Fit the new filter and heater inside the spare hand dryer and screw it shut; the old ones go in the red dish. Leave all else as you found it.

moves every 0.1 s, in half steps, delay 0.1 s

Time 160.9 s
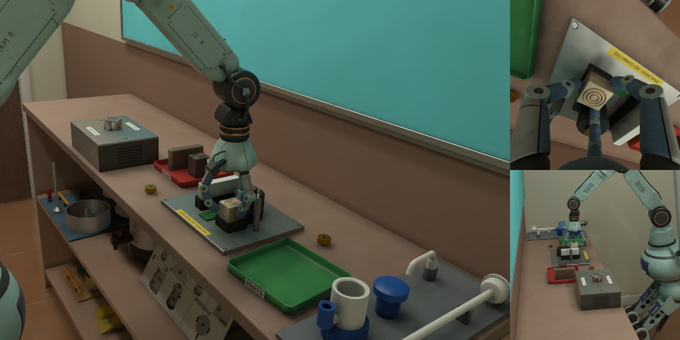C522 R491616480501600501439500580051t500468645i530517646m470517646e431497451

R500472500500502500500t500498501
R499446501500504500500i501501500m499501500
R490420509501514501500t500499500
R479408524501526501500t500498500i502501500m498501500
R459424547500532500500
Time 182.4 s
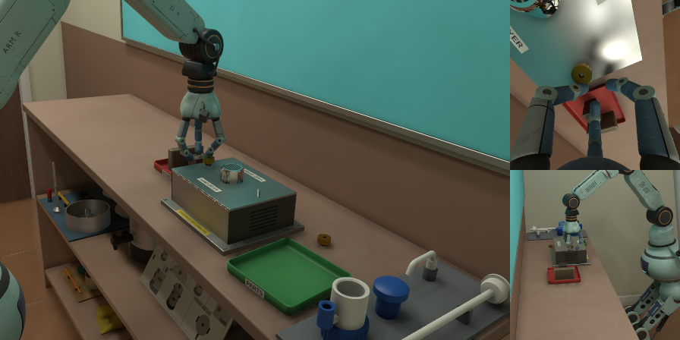C522 R471604523500600500405500532033t500481644i523513647m477513647e421497465

R504502462t500491503
R486502451t500492502
R469502456
R461500481t500504499
R464502505t500506499
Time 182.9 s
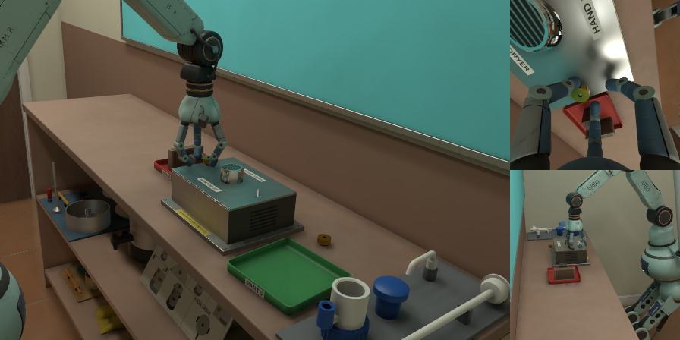C522 R469604514500600500405500532042t500467648i523513647m477513647e420494460

R477502526t500507498
R491500541t500508498
R514500549t500507498
R534500542
R539502516t500496501
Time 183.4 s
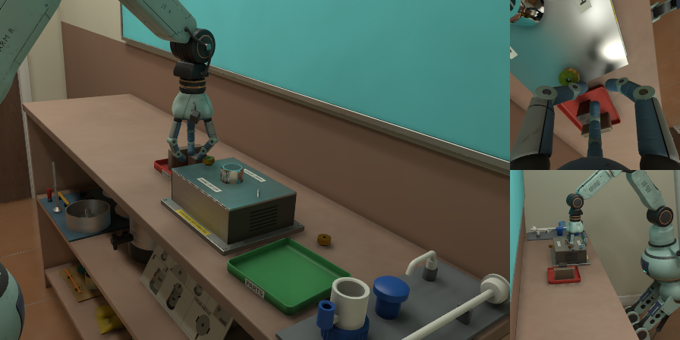C522 R466604522500600500406500533033t500480644i523513647m477513647e419495463

R537502494t500494502
R521500473t500493502
R505502461t500492503
R484502452t500494502
R468500458
